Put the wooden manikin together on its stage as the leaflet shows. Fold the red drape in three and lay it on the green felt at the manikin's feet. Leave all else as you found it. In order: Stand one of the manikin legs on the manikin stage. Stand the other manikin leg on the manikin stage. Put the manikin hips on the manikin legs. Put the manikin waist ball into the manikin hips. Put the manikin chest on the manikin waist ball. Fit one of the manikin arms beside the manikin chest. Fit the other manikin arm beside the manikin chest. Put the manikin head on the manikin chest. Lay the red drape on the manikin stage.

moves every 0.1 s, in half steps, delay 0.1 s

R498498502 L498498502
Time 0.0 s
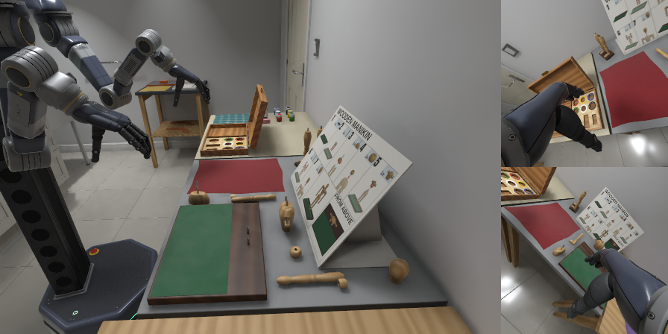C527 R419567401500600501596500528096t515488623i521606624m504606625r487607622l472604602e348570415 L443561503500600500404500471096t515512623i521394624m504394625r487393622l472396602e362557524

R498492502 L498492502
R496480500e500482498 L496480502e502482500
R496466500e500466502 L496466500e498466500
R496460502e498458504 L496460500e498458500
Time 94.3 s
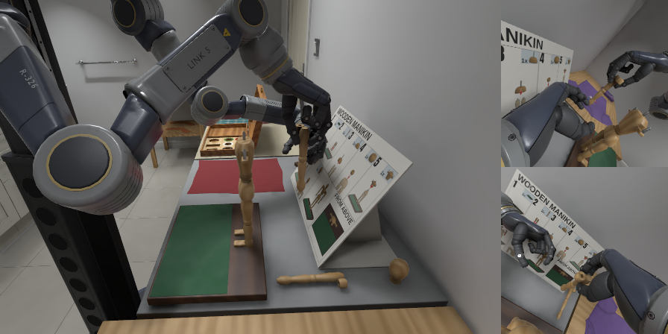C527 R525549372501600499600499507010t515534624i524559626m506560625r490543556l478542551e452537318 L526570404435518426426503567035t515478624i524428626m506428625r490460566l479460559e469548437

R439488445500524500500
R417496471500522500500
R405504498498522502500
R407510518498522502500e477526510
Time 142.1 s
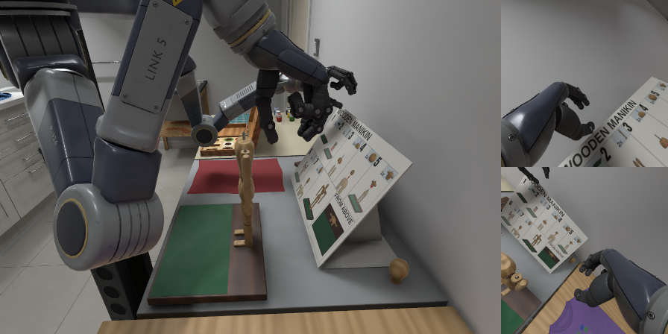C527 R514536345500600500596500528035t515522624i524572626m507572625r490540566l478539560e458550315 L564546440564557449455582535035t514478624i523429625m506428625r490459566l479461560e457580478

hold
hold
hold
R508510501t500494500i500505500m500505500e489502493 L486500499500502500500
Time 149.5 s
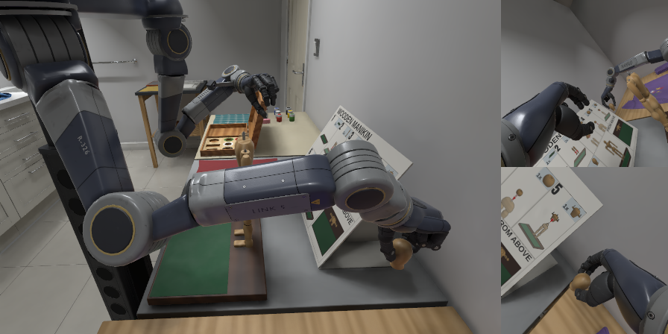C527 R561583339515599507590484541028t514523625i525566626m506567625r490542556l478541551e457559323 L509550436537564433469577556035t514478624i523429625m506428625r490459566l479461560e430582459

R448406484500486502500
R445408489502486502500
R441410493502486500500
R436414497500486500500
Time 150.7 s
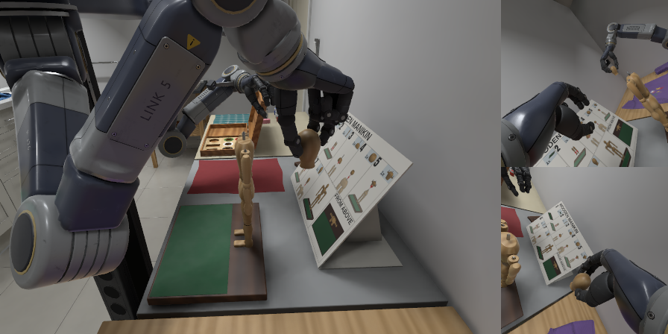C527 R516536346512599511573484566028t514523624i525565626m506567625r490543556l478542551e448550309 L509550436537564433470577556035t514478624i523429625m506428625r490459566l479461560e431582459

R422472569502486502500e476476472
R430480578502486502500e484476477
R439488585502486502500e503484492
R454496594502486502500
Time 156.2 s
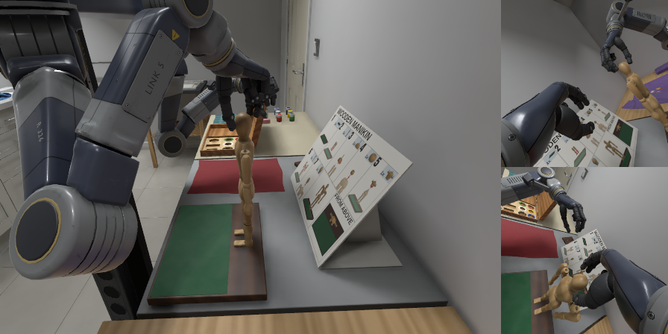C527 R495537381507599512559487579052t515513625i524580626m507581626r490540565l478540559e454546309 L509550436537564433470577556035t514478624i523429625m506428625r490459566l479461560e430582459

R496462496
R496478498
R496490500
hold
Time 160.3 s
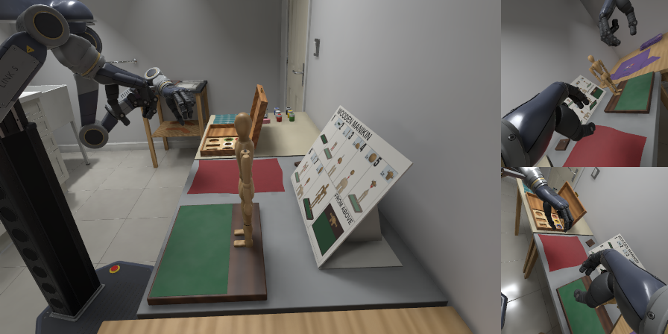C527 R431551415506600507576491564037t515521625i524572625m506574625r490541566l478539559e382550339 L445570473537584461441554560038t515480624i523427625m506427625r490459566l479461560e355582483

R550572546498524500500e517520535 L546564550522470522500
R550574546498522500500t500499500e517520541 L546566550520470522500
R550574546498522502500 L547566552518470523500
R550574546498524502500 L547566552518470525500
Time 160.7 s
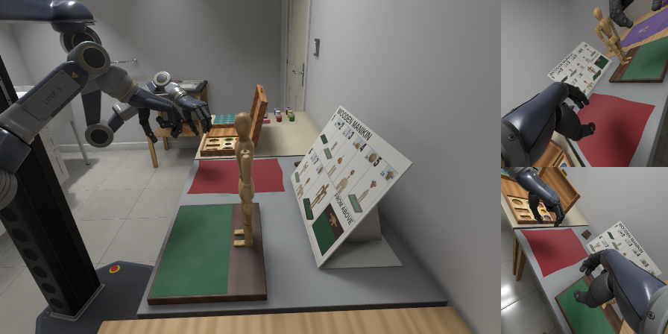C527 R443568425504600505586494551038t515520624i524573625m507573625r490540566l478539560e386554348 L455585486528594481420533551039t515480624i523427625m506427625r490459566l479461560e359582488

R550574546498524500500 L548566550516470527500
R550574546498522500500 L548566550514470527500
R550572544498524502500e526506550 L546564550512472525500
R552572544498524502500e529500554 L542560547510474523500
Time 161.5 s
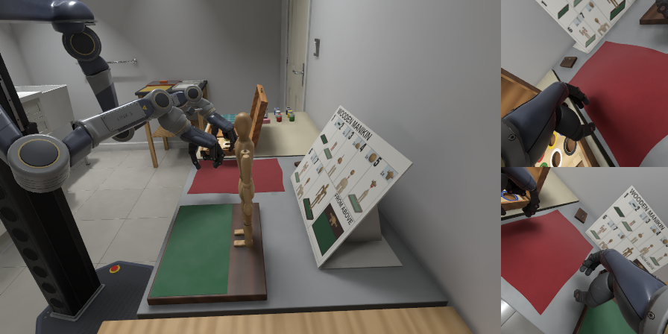C527 R465600445500600500598500519038t515520624i524574625m507573625r490540566l478539560e397557372 L470608503500600500403500525039t515480624i523427625m506427625r490459566l479461560e374581498

R532548527500516500500
R521528516500510500500 L496496498
R511512507
hold
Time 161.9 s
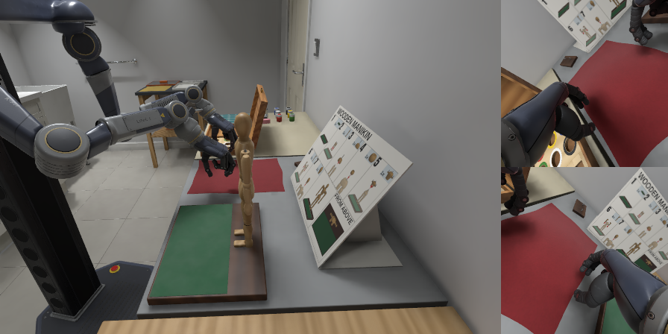C527 R470608450499600500599501511038t515520624i524574625m507573625r490540566l478539560e400555381 L470608503500600500403500524039t515480624i523427625m506427625r490459566l479461560e374581498

hold
hold
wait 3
R498498496 L500498496
hold
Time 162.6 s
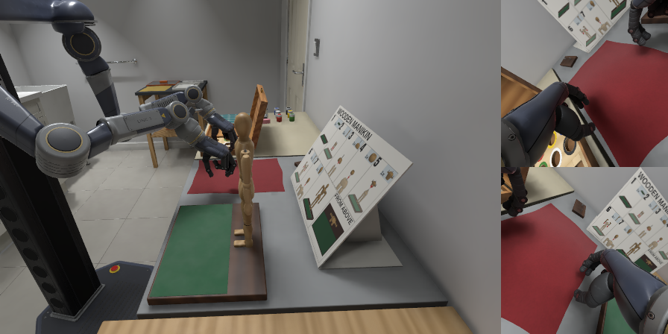C527 R470608450500600500599500511038t515520624i524574625m507573625r490540566l478539560e400555381 L470608503500600500403500524039t515480624i523427625m506427625r490459566l479461560e374581498

hold
hold
R498512498 L498510500
R498526496 L498524498
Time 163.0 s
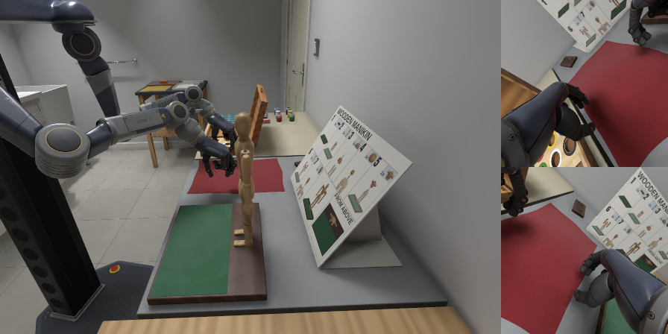C527 R470609449500600500599500511038t515520624i524574625m507573625r490540566l478539560e399556381 L470609503500600500403500524039t515480624i523427625m506427625r490459566l479461560e374581498

R498536494500502500500 L498536498
R497540492 L498540498
R498538494 L498536498
R498532498 L498532498
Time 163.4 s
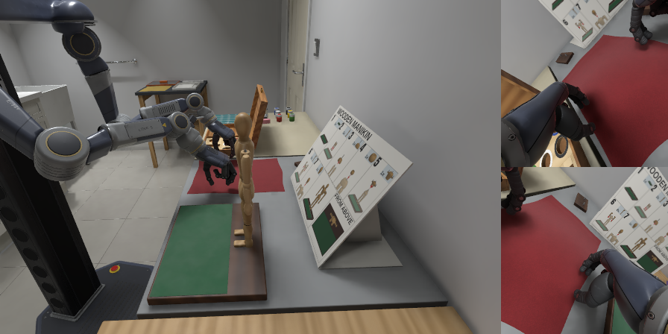C527 R470617448500600500599500510038t515520624i524574625m507573625r490540566l478539560e397558382 L470617503500600500403500524039t515480624i523427625m506427625r490459566l479461560e372582496

R498524500 L498524498
R498516500 L498516500
R498508498
hold
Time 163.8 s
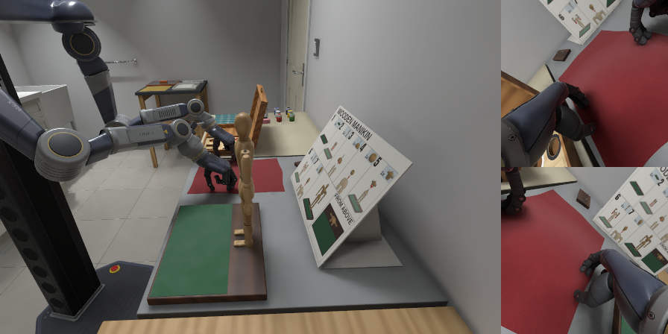C527 R470621449500600500599500510038t515520624i524574625m507573625r490540566l478539560e397559383 L470621503500600500403500524038t515480624i523427625m506427625r490459566l479461560e371582496

hold
Rt500504500i500497500m500497500 Lt499496500i500504500m500504500
Rt500505500i500496500m500496500 Lt500495500i500505500m500505500
Ri500496500
Rt501505500i500496500m500496500 Lt500496500i500505500m500505500
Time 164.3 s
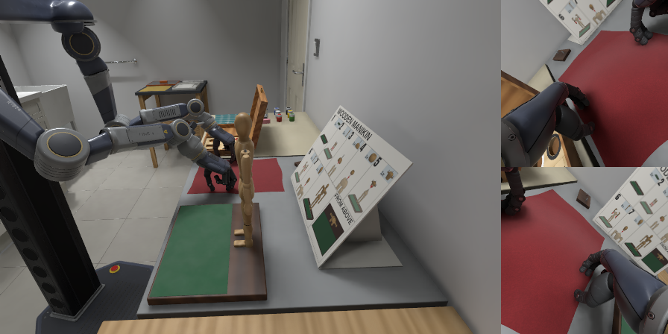C527 R470621449500600500599500510033t514522624i524571625m506570625r490540566l478539560e397559383 L470621503500600500403500524032t515477624i524430625m506430625r490459566l479461560e371582496

Rt501505500i500496500m500496500 Lt500496500i500505500m500505500
Ri500496500m500496500 Lt500496500i500505500m500505500
Rt500505500i500496500m500496500 Lt500496500i500505500m500505500
Rt500505500i500496500m500496500 Lt500495500i500505500m500505500
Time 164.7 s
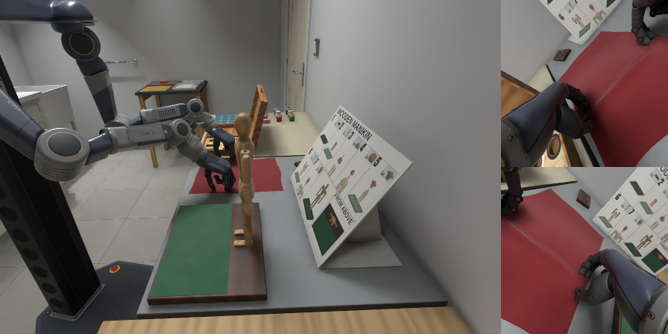C527 R470621449500600500599500510025t515525625i524566625m506566625r490540566l478539560e397559383 L470621503500600500403500524023t515474624i524435625m506436625r490459566l479461560e371582496

Rt500505500i500496500m500496500 Li500505500m500505500
Rt500506500i500496500m500496500 Lt500495500i500506500m500505500
Ri500496500m500496500 Lt500495500i500506500m500505500
Rt500506499i500496500m500496500 L498504498t500495500i500506500m500505500
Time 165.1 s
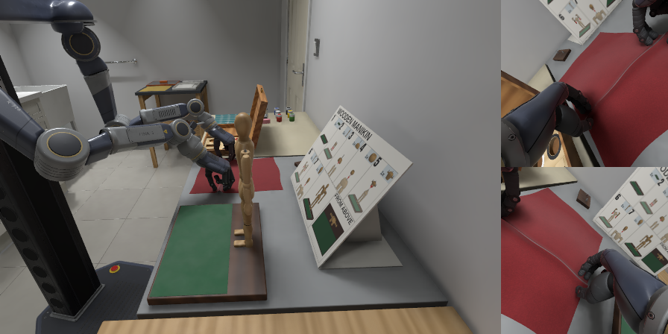C527 R470621449500600500599500510016t514530625i524561625m506561625r490540566l478539560e397559383 L470621503500600500403500524013t515469624i524441626m506442625r490459566l479461560e371582496

Rt501506499i500495500m500496500 Lt500495500i500506500m500505500
Rt501506500i500495500m500496500 Lt500495500i500506500m500505500
Ri500495500m500496500 Lt500494500i500506499m500505500
Rt500504500i500495500m500496500 Lt500494500i500506499m500505500
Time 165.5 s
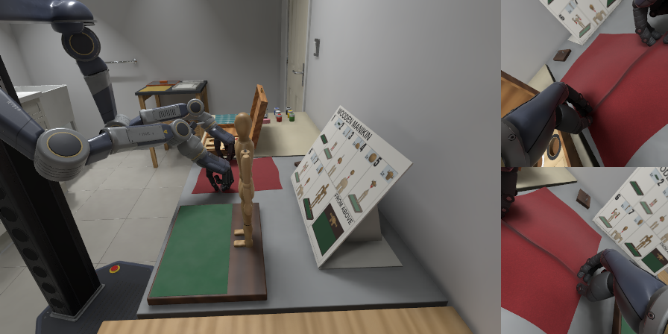C527 R471621449500600500599500510005t515535624i524556625m506556625r490540566l478539560e397559383 L471620503500600500403501524002t515464625i524448626m506448625r490459566l479461560e371582496

Rt500505500i500495500m500495500 Lt500493500m500505500
Rt500506500i500495500 Lt500493498i498505498m500503498
Ri500494499m500495500 Lt501485495i497508497m500507496r500500498l500500498
Rt500502500m500494500 Lt502478492i496510496m499510494r500500497
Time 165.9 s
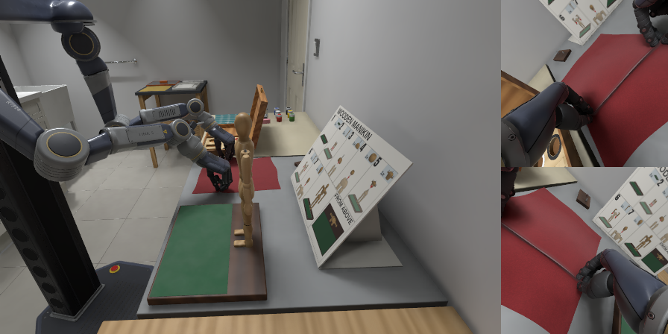C527 R470621449500600500599500510000t515538625i524552626m507552626r490540566l478539560e397559383 L470620503501600500403501524000t515463626i525451625m506450627r490459566l479461560e371582496

Rt501508498i498496499m499497499l500500499 Lt502477492i497510496m499511495l501500497
Rt501516495i497493498m499494497r500500497l501500498 Lr500500497l501500497
Rt502524491i496491496m499491494l501500497 Lr500500497
Ri497490496r500500497 Ll500500498
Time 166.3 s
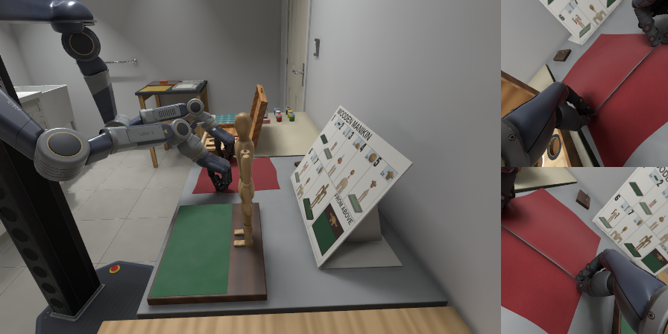C527 R471620449500600500599500510000t515538626i524550626m506551626r490540565l479539559e397559383 L470620503500600500403500524000t515463626i525452625m508451626r490460562l479461556e371582496

Rt502523492r500500497l501500497 Lr500500497l500500498
Rm497490495r500500497 Ll500500498
Rr500500497l501500498 Lr500499497l500499498
R498502496r500500497l500500498 L498502498l500499498
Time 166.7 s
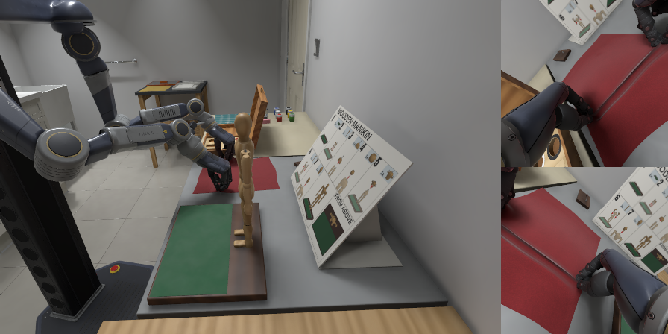C527 R471620449500600500599500510000t515539626i525549626m507552626r490540561l479539555e397559383 L470620503501600500403501524000t515463626i525452625m508451626r490460559l479461554e371582496

R498500496l500500498 L498498498r500499498
R498492498r500501497l500500498 L500492498l500499498
R498482496l500501498e507490493 L500482498r500499499
R500470498 L500470498l500499499
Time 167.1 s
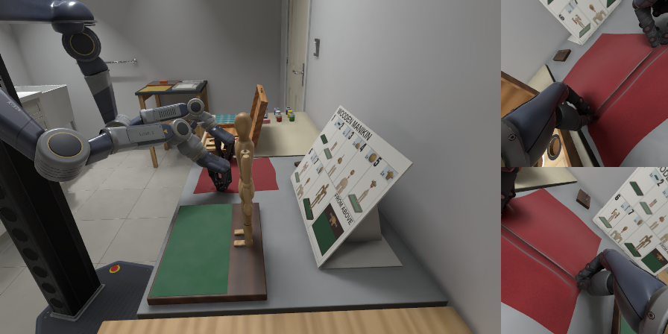C527 R470620449500600500599500510000t515540625i525550626m505550625r491540558l479539553e397558382 L471620503500600500403500524000t515463626i525452625m508451626r490459557l478459552e372582496

R500466498r499501499 L498466498r499499499
R498472498r499501499l500501499 L498474498r499499499
R498482498 L498482498
R498492498r500501499l500501499 L498490500
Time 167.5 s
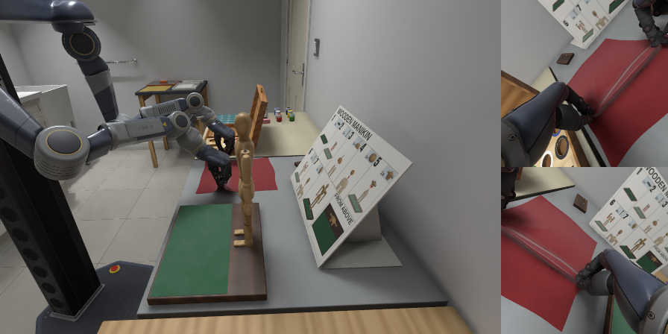C527 R471614448500600500599500510000t515540625i525550626m505550625r490541557l479541552e398557381 L471614503500600500403500524000t515463626i525452625m508451626r490458556l478458551e373582497

Rr500502499
hold
Rl500501500
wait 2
R498484496500500498500 L498484496
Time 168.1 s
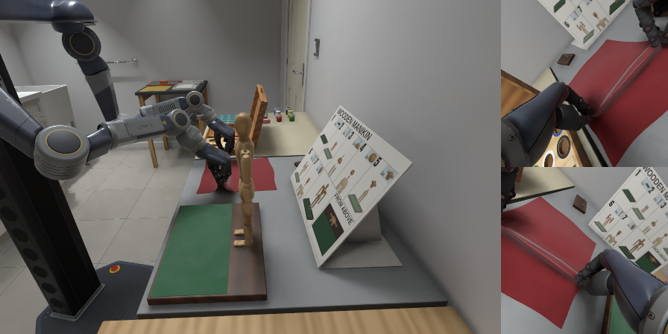C527 R471613448500600500599500510000t515540625i525550626m505550625r490543556l478542551e398557381 L471613503500600500403500524000t515463626i525452625m508451626r490457556l478458551e373581497

R498466494 L498466494500500498500
R497444490499498494500 L495442492501500494500
R495424488501498492500 L495424490501500492500
R495412486501500492500e512482477 L495414488499500494500
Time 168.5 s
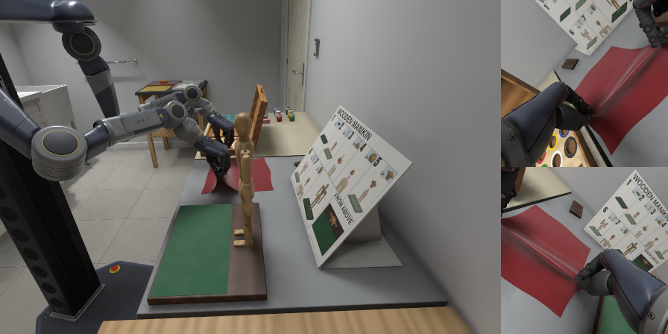C527 R471602447504600500599496511000t515540625i525550626m505550625r490543556l478542551e399556377 L471602501504600500403504524000t515463626i525452625m508451626r490457556l478458551e374581497

R497410488499500492500 L497412486499500494500
R497412488499498494500 L497410488499500492500e528490522
R497412486499498494500 L497412488499498492500e530488524
R495412486499500492500 L495412486499498492500
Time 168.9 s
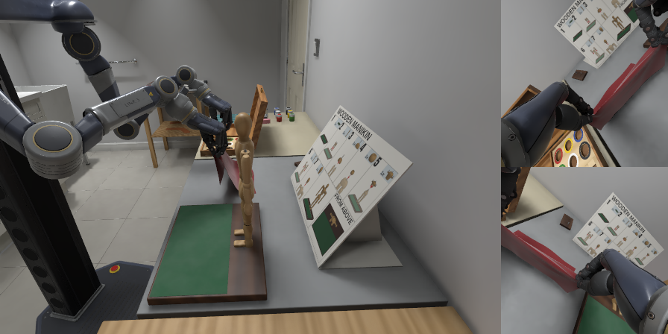C527 R471582445509600500599491512000t515540625i525550626m505550625r490543556l478542551e402551373 L471582499510600500403509523000t515463626i525452625m508451626r490457556l478458551e380579501

R494414480499500492500 L494414478501500494500
R495422462499498494500 L495422464501500494500
R495432444499498494500e498484456 L493430444499500494500
R494442426501500494500e489488445 L492440426499500494500
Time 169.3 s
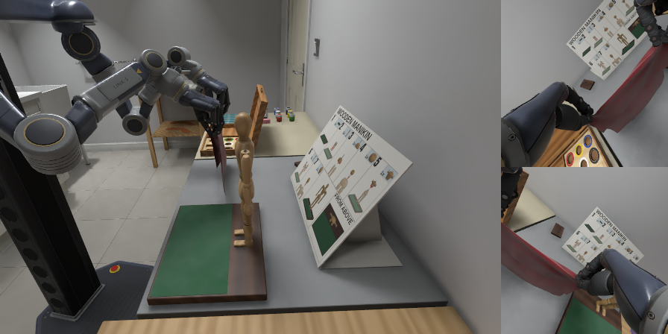C527 R470565437515599500598485512000t515540625i525549626m505550625r490543556l478542551e403547367 L470565491515599500404514523000t515463626i525452625m508451626r490457556l478458551e388576504

R493452414499500494500e479498438 L491450414499498492500
R492466406499498492500e469506436 L490466408499498492500
R492480404499498494500 L490480405499500494500
R492490400499500494500 L492490400501500494500
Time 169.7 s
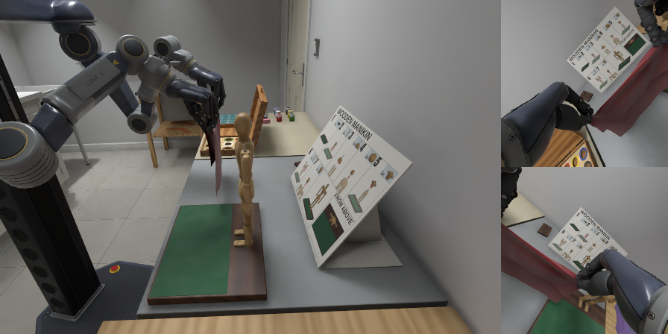C527 R469558417520598501597480513000t515540625i525549626m505550625r490543556l478542551e396548353 L469558471520598500404519522000t515463626i525452625m508451626r490457556l478458551e395575501

R494496400499500494500 L492496400501500492500
R493500398499500494500e439518447 L490498401499500494500
R491500398e440512451 L490498401
R492500400e442510459 L492500400500500498500
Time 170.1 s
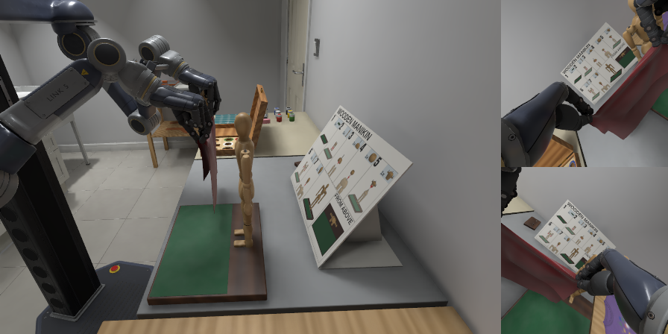C527 R469557398524597500596476513000t515540625i525549626m505550625r490543556l478542551e386552344 L468557452523597501405523522000t515463626i525452625m508451626r490457556l478458551e398574496

R494500402e449506464 L492500400
R496498406500500500500e453504468 L492500406
R494498410e458502473 L493500412
R495498416e462500477 L491498418
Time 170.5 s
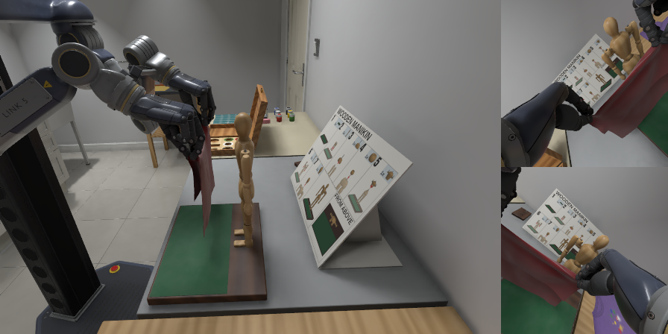C527 R468557374524597501596476513000t515540625i525549626m505550625r490543556l478542551e372553335 L467557428524597501405523521000t515463626i525452625m508451626r490457556l478458551e407568484

R495500422e468498481 L491498422
R498498428 L496500428
R503498436 L501500436
R516498454 L514500457
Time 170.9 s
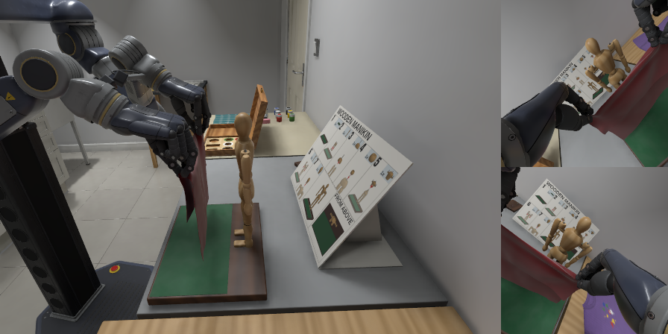C527 R468557358524597501596476513000t515540625i525549625m505550625r490543556l478542551e367553331 L466557411524597501405523522000t515463626i525452625m508451626r490457556l478458551e411563475

R528500476 L530500479
R540502495 L540500497
R542502502 L541504505
R526508504 L531510505
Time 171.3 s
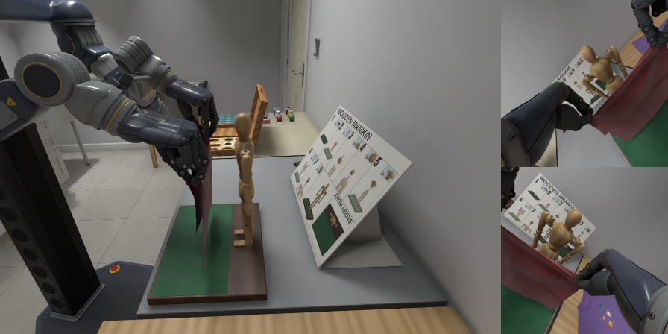C527 R476558354524597501596476513000t515540625i525549626m505550625r490543556l478542551e372550331 L474558408524597501405523522000t515463626i525452625m508451626r490457556l478458551e414560473

R508516503 L512516505
R492524503 L490522503e493510513
R480528502 L478528502
R472528502e470522503 L472530504
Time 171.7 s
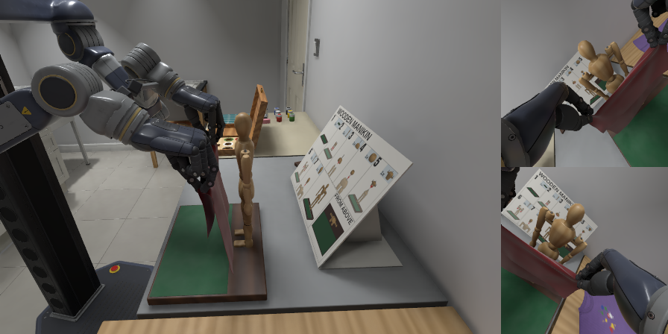C527 R476563354524597501596476513000t515540625i525549626m505550625r490543556l478542551e370553333 L474563408524597501405523522000t515463626i525452625m508451626r490457556l478458551e412562475

R468530503 L470532505
R464532501 L466532503
R462532501 L462534501
R462536501500500502500 L460536501500500504500
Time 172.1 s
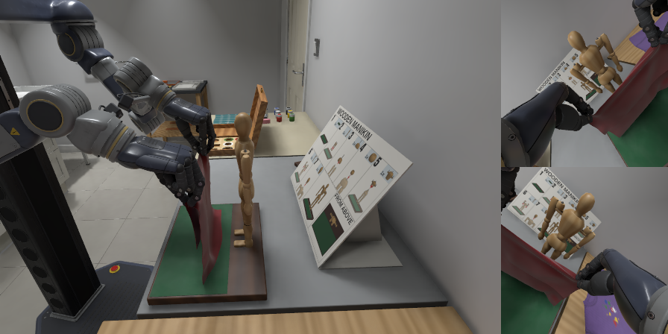C527 R468571354524597501596476513000t515540625i525549626m505550625r490543556l478542551e361559335 L467570408524597501405524522000t515463626i525452625m508451626r490457556l478458551e407568477

R460540501501500506500 L460540501501500506500
R460544499499500508500 L460544501499500506500
R460544499499500508500 L458546502499500508500
R458546502499500508500e465518515 L458546502501500508500
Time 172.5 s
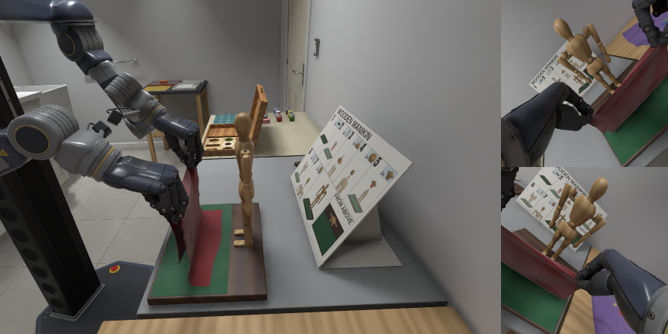C527 R460580354520598501597480513000t515540625i525549626m505550625r490543556l478542551e353565339 L458580408519598500404519521000t515463626i525452625m508451626r490457556l478458551e400572479

R458546502499500508500 L460546501501500508500
R460544501501500508500 L460544501501500508500
R462540501501500508500 L462542503501500508500
R472530500499500506500 L470530503
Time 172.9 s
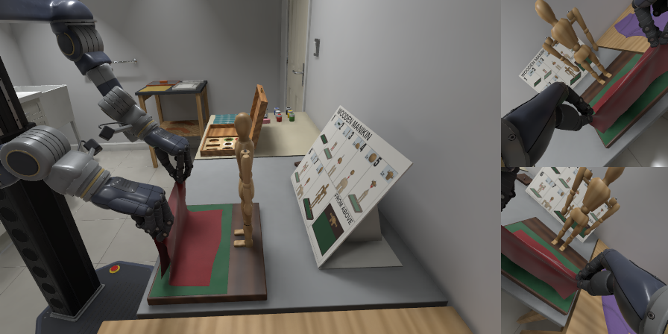C527 R451590354514599501598486513000t515540625i525550626m505550625r490543556l478542551e345569343 L449590408513599501403513521000t515463626i525452625m508451626r490457556l478458551e393576481

R482518502 L482518502498500502500
R492508501500500502500 L492508503498500502500
R496502502
hold
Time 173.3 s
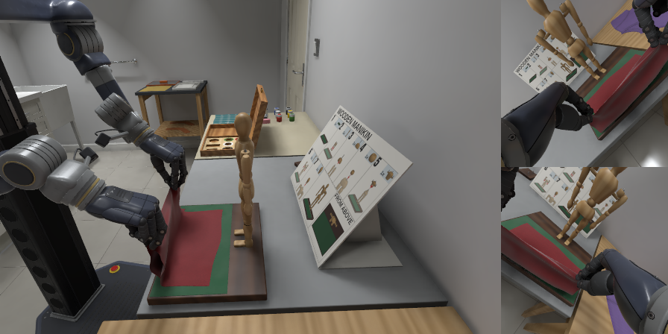C527 R449593353512599501598488513000t515540625i525550626m505550625r490543556l478542551e344571345 L447593408512599500403512521000t515463626i525452625m508451626r490457556l478458551e391577482

hold
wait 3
R500498504 L498500504
L499500506
R498498502
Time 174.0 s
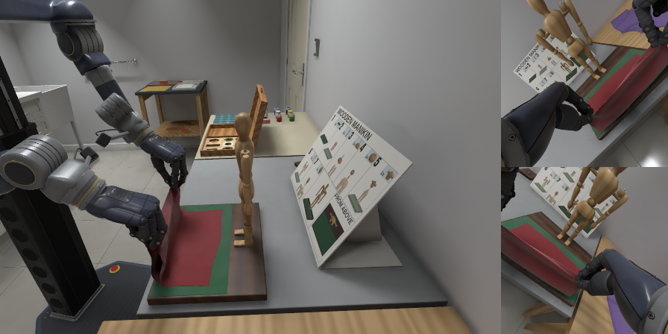C527 R449593354512599501598488513000t515540625i525550626m505550625r490543556l478542551e344571345 L447593408512599500403512521000t515463626i525452625m508451626r490457556l478458551e391577482

hold
L498498502
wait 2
R506500501 L506500501
R516502503 L518502502
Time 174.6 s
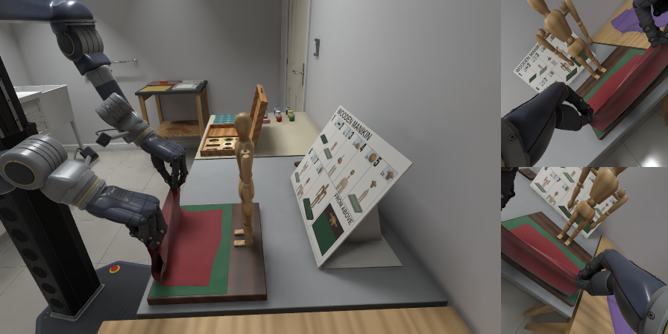C527 R449593354512599501598488513000t515540625i525550626m505550625r490543556l478542551e344570345 L447593408512599500403512521000t515463626i525452625m508451626r490457556l478458551e391577482

R530506501500500502500 L534506503
R542508498 L546510502500500502500
R548512500498500502500 L552514500
R548518500498500502500 L552518500500500504500
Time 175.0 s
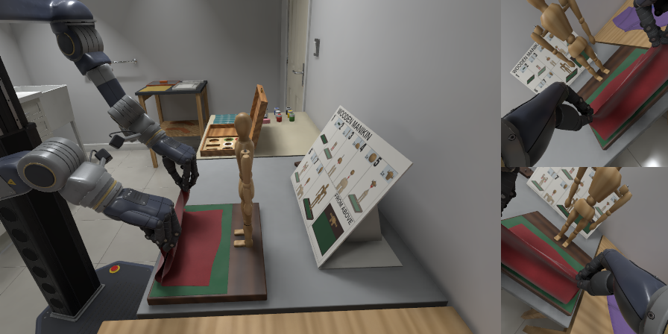C527 R458595354510599501599490513000t515540625i525550626m505550625r490543556l478542551e352567341 L457595408511599501403510521000t515463626i525452625m508451626r490457556l478458551e395575481

R544522500498500502500 L548522502e526486500
R540524501500500504500 L542526502498500504500
R534528501500500504500 L538530503498500504500
R530530499498500504500 L534530501498500504500
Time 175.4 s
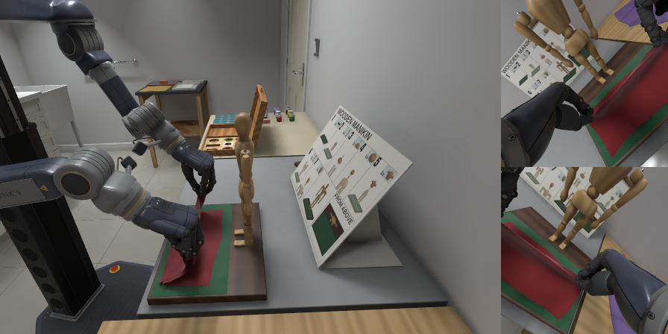C527 R467601353507600501599493513000t515540625i525550626m505550625r490543556l478542551e362564340 L467601408507600500402507521000t515463626i525452625m508451626r490457556l478458551e400572480

R526530500498500504500e532486495 L526530500500500504500
R520530500500500504500 L522530502501500506500
R514528501500500504500 L516530503
R510526501498500504500 L510528501498500504500
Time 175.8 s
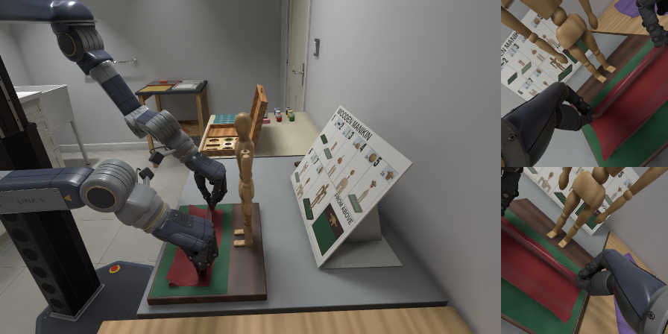C527 R472609353503600501599497514000t515540625i525550626m505550625r490543556l478542551e367561340 L472608407503600501402503521000t515463626i525452625m508451626r490457556l478458551e402571479

R506524501 L504526502498500504500
R502522502500500502500 L504522502498500504500
R500516502500500502500 L502516502
R500510502 L500512504
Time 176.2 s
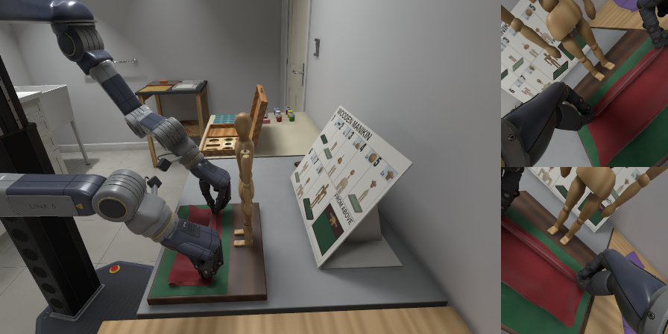C527 R473613353501600500599499513000t516541625i525550626m505550625r490543556l478542551e370561341 L474612407500600500402501521000t515463626i525452625m508451626r490457556l478458551e403570478

hold
R500502500
L498502502
hold
hold
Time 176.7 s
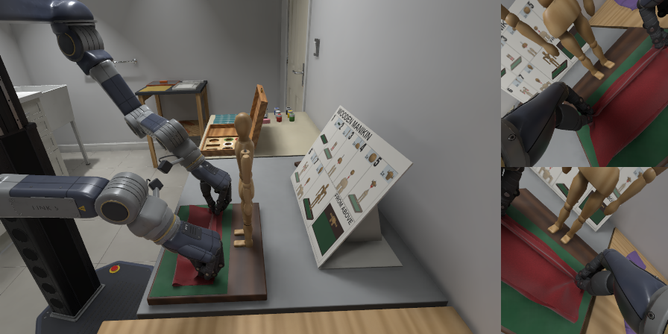C527 R473614353501600500599499514000t516541625i525550626m505549625r490543556l478542551e370561341 L474614407500600500402500521000t515463626i525452625m508451626r490457556l478458551e403570478

Rt501512495i498497499m501499498r500499502l500499501 Lt501486495i498501499m498502497r500500502l500501501
Rt500495499i500510501m501512500r500499504l501498505 Lt500502498i500489501m499489499r500501503l501501503
Rt499483500i499518501m501521501r500497507 Lt500513499i501478502m500479501r500502508l501502507
Rt500481499i499517499m500520500r500498508 Lt500517499i500480500m499483499r500501505l501501505
Ri499519498m500513500r500499505 Lt500516500i499485499m499486500
